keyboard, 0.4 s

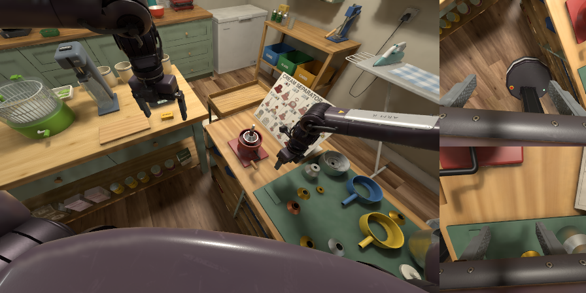R 291 585 327, 0 100 1, 88 0 47, 69. L -172 318 356, 0 100 0, 99 0 -12, 110. Base. Camera 692, 0 81 59, 100 0 0

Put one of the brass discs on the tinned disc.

R> d60 f28 s67 z3
